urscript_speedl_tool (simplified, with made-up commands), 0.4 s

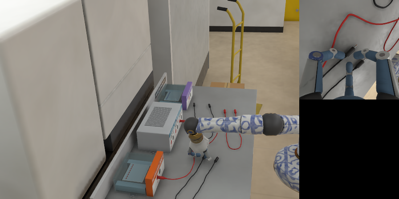R 182 1085 1448, 24 91 35, 97 -22 -9, 24, tips 0 -20 133, 17 10 132, -17 10 132. Base. Camera 1109, -3 47 88, 100 7 0

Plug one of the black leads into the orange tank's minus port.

speedl(in_tool([0.005, -0.004, 0.055, -0.02, -0.09, 0.11]), a=5)
rq_move(212)
set_thumb([0.000, 0.000, 0.000])
set_index([0.000, 0.000, 0.000])
set_middle([0.000, 0.000, 0.000])
set_base([0.000, 0.000, 0.000])
